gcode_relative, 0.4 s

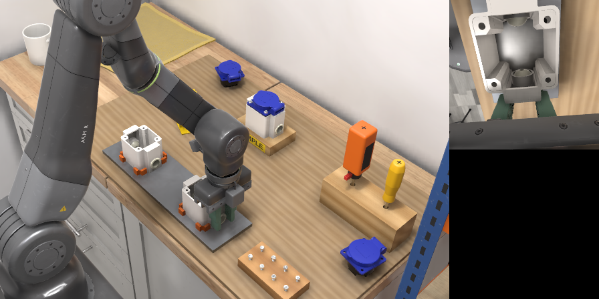R 418 -84 49, 0 -1 -100, 100 1 0, 27. Base. Camera -132 -709 991, 49 56 -67, 75 -66 1

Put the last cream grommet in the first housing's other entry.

G91 G1 X0.2 Y0.6 Z0.6 A0.0 B0.0 C0.0 S41.6
